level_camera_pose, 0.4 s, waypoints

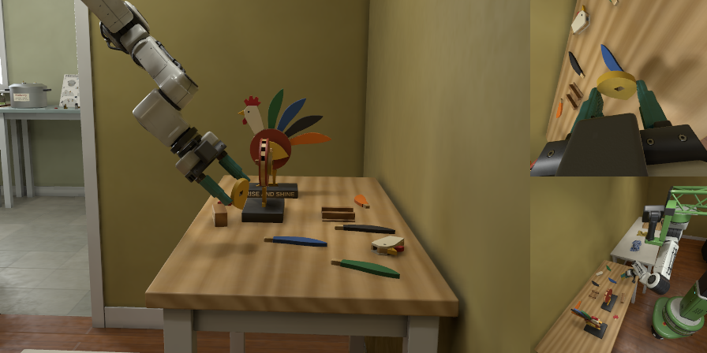R -63 255 1176, 71 70 -3, -59 58 -56, 50. Base. Camera 1175, 0 19 98, 100 0 0
R484564544571570497441558444050 B500500500

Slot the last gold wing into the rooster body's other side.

R483564559577562483456531415040
